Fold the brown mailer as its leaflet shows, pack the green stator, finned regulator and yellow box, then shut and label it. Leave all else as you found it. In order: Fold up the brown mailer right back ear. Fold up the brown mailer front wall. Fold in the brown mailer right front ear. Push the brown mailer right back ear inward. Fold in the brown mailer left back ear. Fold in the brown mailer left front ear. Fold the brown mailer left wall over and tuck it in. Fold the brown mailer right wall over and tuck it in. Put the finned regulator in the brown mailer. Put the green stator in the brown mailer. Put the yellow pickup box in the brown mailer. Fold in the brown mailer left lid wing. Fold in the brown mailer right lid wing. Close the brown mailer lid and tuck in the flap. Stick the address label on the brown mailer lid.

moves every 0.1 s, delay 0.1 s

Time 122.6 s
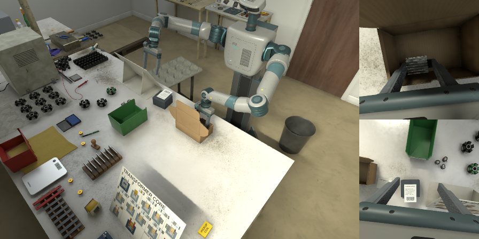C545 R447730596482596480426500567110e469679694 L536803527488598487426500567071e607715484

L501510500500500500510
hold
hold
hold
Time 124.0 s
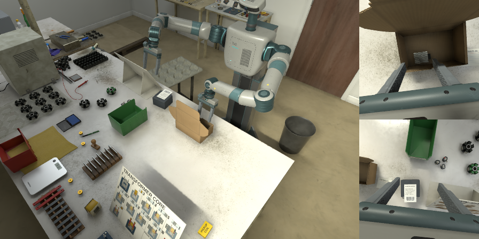C545 R447730597482596480426501567110e469679694 L542775525488599488426500567077e613697477

L541454482501499499500
L542455481
L541455481
L541455481500499499497
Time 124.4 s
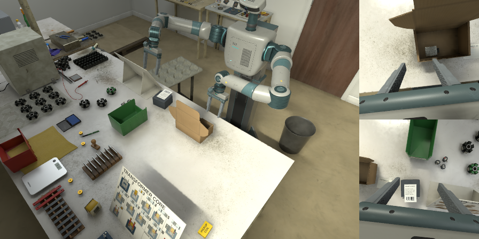C545 R447730597482596480426501567110e469679694 L557759518488599488426499567077e629686471

L542455481
L542455481501499498500e547471494
L542455481501499498500e549471496
L542455481
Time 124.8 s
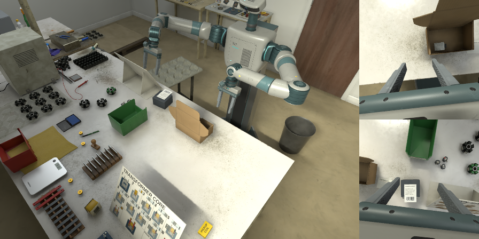C545 R447730597482596480426501567110e469679694 L571743512490599489425500566074e646675469

L542455481501499499500
L540458482501499499500
L528471488
L515485494
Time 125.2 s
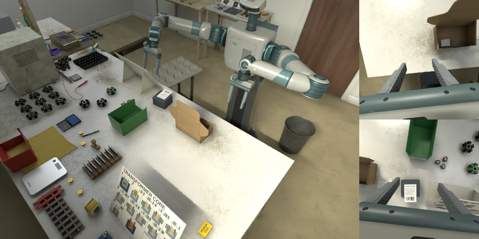C545 R447730597482596479426501567110e469679694 L584729505490599489424499565074e663668469

hold
hold
hold
B500499500
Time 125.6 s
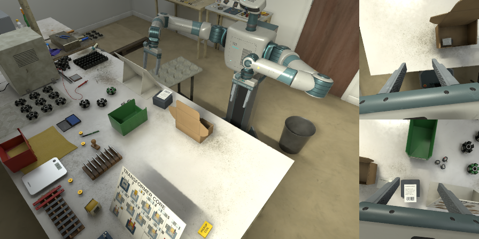C545 R447730596482596480426501567110e469679694 L585728505491599490424500565074e664668469

B501492502
B502478505
B503463509
B503451511
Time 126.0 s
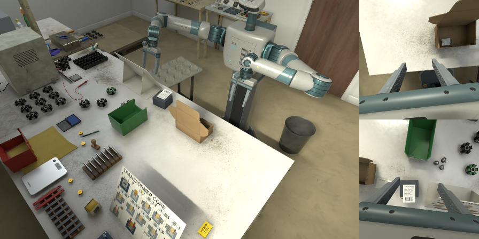C545 R442729598482596480425500566110e461679696 L581728508490599490423499564074e660668475

B504445512
B504445512
B504451512
B503461510
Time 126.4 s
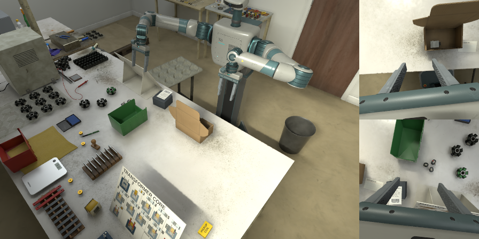C545 R422731607484596478423501563110e440679704 L564727523492599489421500561074e646668490

B502476506
B501491502
B500499500
B500499500
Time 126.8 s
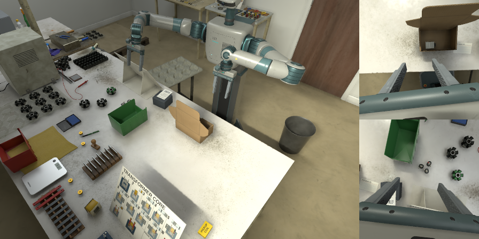C545 R418730608483596479422501562110e434679706 L561728525491599489420500560074e644668494

B500498501
B500496501
B500495501
B501494501
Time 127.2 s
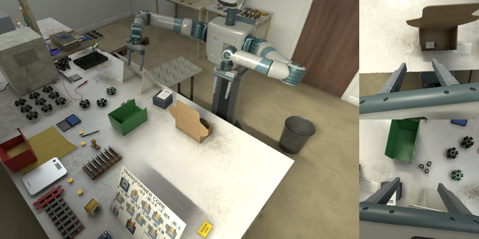C545 R417730608483596479422500562110e433679706 L561728525491599489420500560074e642668495

B501493501
B500493502
B500492502
B501491502
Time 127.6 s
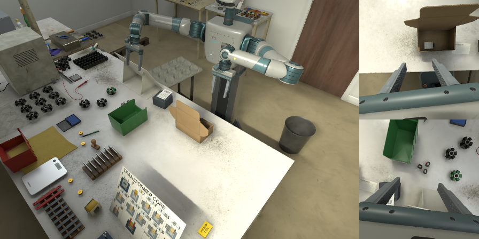C545 R415730609484596478421501562110e430679707 L559728527492599489420500560074e640668497

B501491502
B501491502
B501490502
B501489503
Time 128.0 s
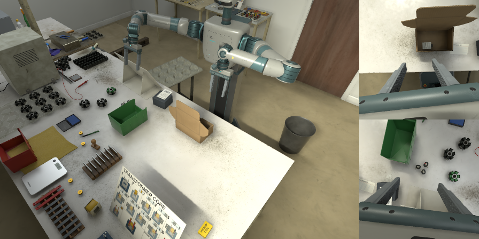C545 R411730610484596478421500561110e427679708 L556728529492599489420500559074e638668499

B500489503
B500489502
B501490502
B501490502
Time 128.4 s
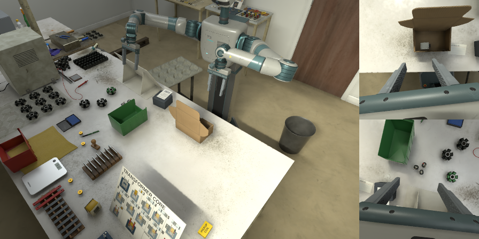C545 R407730612484596478421501561110e421679710 L553728532492599489419500559074e635668503

B501490503
B501490503
B501490502
B500490502
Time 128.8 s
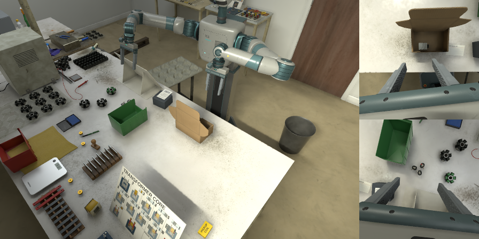C545 R404730612484596478420500560110e417679711 L550728533492599489419500558074e632668505

B500491502
B500492502
B501493501
B501494501
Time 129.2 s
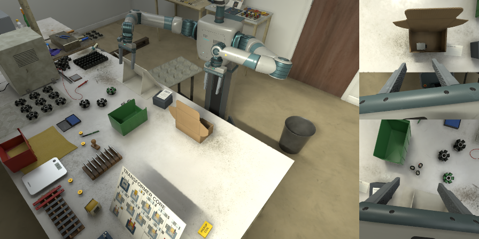C545 R402730613484596478420501560110e415679712 L548728535492599489418500558074e630668507

B500495501
B500496501
B500497501
B500498501
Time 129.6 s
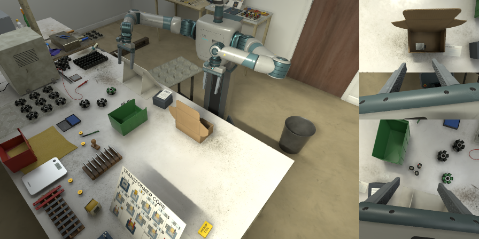C545 R400730614484596478420501560110e412679713 L546728536492599489418500557074e629668509

hold
B500499500
hold
hold
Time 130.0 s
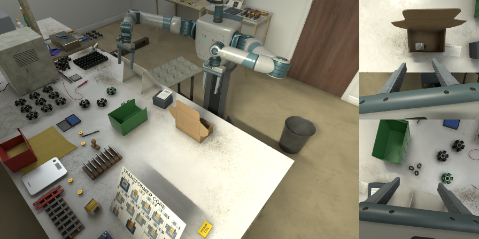C545 R400730614484596478420500559110e412679713 L546728537492599489418500557074e629668509

B501499500
hold
B500498501
B500498501
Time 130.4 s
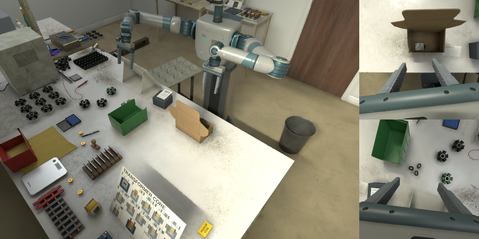C545 R399730614484596478420500559110e411679713 L546728537492599489418500557074e628668509

B500497501
B500497500
B500497500
B500497501
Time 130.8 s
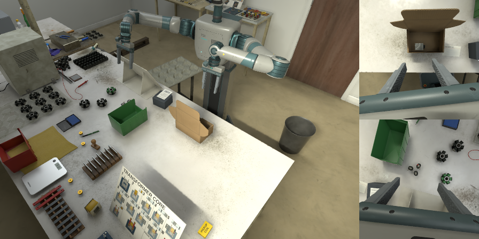C545 R398730614484596478419501559110e410679713 L545728537492599489418500557074e627668510

B500496501
B500496501
B501496501
B501496501
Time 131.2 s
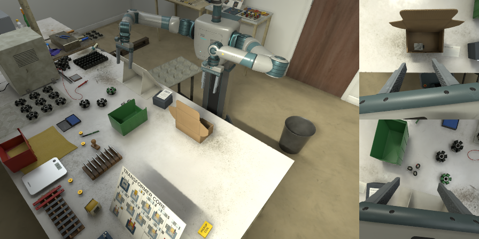C545 R397730615484596478419500559110e409679714 L544728538492599488418500557074e626668511

B500495501
B500495501
B501495501
B500501500
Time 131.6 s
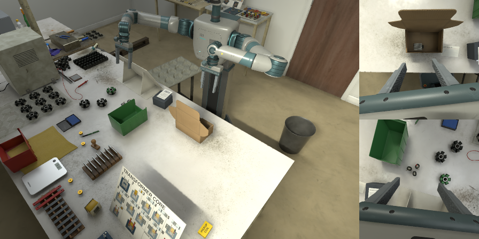C545 R396730615484596478419500559110e407679714 L543728539492599488417500557074e626668512

B500508497
B500513497
hold
hold
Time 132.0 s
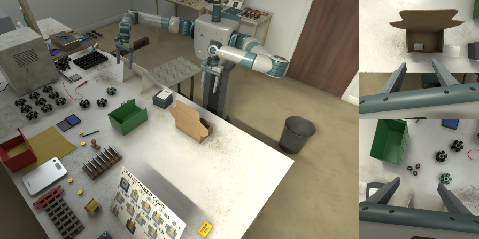C545 R399730613484596478419500559110e410679713 L545728537492599489418500557074e628668510

hold
hold
hold
hold
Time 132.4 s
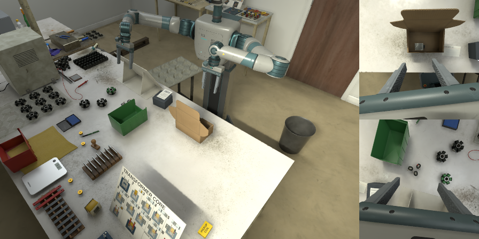C545 R398730614484596478419501559110e410679713 L545728538492599488418500557074e628668510

hold
hold
hold
hold
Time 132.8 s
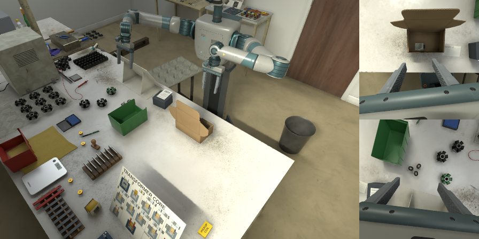C545 R398730614484596478419500559110e410679713 L545728537492599489418500557074e628668510

hold
hold
hold
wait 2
B500501500
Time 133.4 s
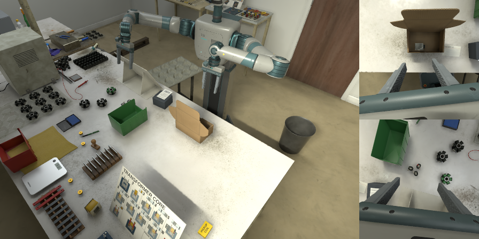C545 R398730614484596478419500559110e410679713 L545728537492599489418500557074e628668510

B500503499
B500505499
B499505499
B500500500
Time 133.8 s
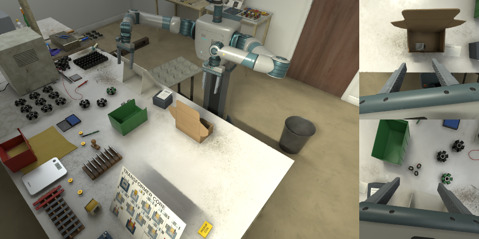C545 R400730613484596478419501559110e412679712 L546728536492599489418500557074e629668509

R493500505500505499500
R479503511501512498500
R468506516502519496500
R467505516502522496500
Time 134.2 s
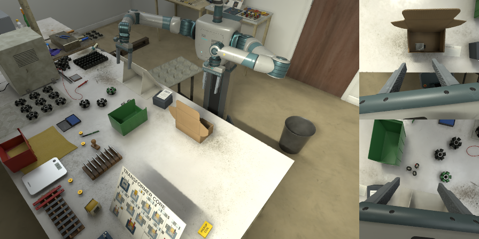C545 R393731616484597481427502569110e411680713 L545728537492599488418500557074e628668509

R467504517502522496500
R466504517502522497500
R465505517503522497500
R465505517503523497500
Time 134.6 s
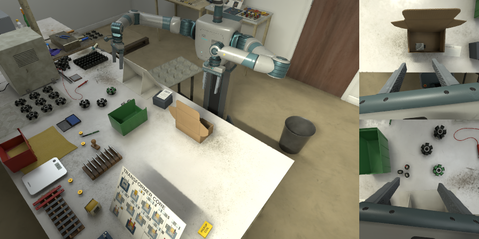C545 R380733622485598488449503586110e411680712 L546728537492599489418500557074e628668509

R466505517502523497500
R466505517502523497500
R467506517502522497500e497497488
R468507516502521497500
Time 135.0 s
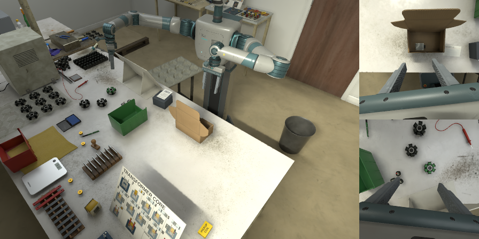C545 R368736628488599494475502597110e410680710 L546728537492599488418500557074e628668509

R470512515502519497500
R474519513502517498500
R479529511502513499500
R485540509501509500500
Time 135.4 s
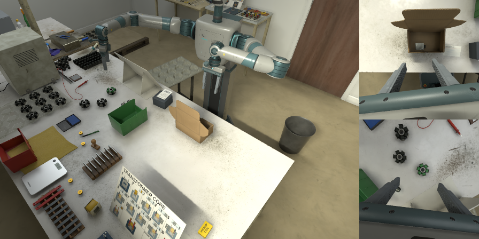C545 R358743633491600499497501600110e409681706 L546728537492599488418500557074e628668509

R490550507501505500500
R494558506
R497563504
R498565504e499519494
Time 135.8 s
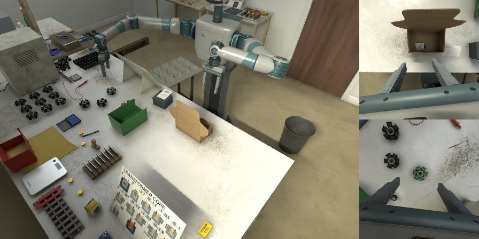C545 R354763635492600501501499600110e409687704 L546728537492599488418500557074e628668509

R498565504e498518490
R497564504e498520487
R499550503e499515489
R500527502e500510494
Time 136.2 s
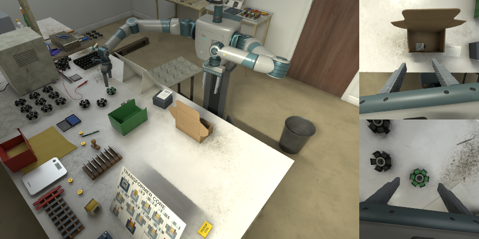C545 R353786636492600501501499600110e408694701 L546728537492599488418500557074e628668509

hold
hold
R501498500
hold
